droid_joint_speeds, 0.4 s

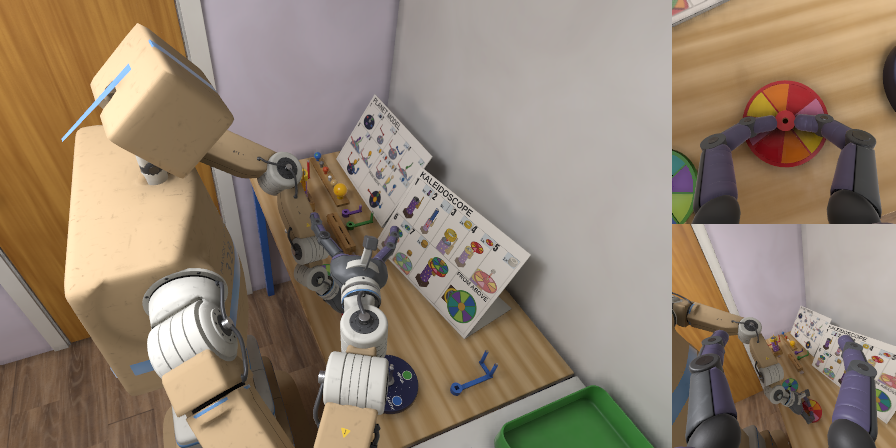R joints 27 61 -4 143 -39 11 -165, 325 -126 532, 33 94 -7, 92 -33 -21, 126, tips 0 -74 146, 0 74 147. L joints 62 -5 -124 68 -28 -46 -129, 424 12 18, 57 -14 -81, -24 -97 0, 17, tips 0 19 130, 0 -15 131. Torso joints 616. Base. Camera 85 -648 1098, 26 67 -70, 94 -34 2

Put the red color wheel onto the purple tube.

[0.00, 0.00, 0.00, 0.00, 0.00, 0.00, 0.00, 0.00, 0.000, 0.000, 0.000, 0.000, 0.000, 0.000, 0.07, 0.04, 0.08, 0.15, -0.13, -0.06, 0.06, 0.98, 0.000, 0.000, 0.000, 0.000, 0.000, 0.000, 0.000, 0.000, 0.000, 0.000]
